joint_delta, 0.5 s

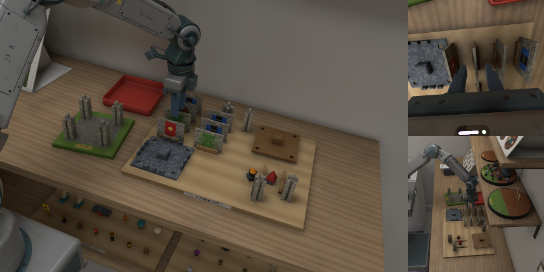R joints -13 48 -40 86 34 58 52, 626 -126 87, 0 0 -100, 100 4 0, 33. Torso joints 533. Camera -165 -442 685, 75 22 -63, 35 -93 9

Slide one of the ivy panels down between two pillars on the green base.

R505515509502507485496500
